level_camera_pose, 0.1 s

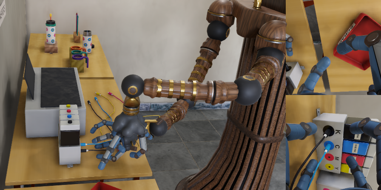R -124 878 1401, -94 24 -22, -33 -69 64, 93, tips 0 -56 178, 56 0 179, 0 56 179, -68 0 176. L 10 789 1199, 0 100 0, 80 0 -60, 25, tips 0 23 163, 143 0 160, 0 -23 163, -146 0 158. Base. Camera 959, 4 41 91, 100 -9 0
R469720600406524478467431564093t500500500i500500500m500500500r500500500 L503697550500600500580500440025t500500500i500500500m500500500r500500500 B500500500

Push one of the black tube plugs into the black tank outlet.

R472715604407524472464431563093i501500500r510500503 L503698548500600500582500442026t500499500i504500496
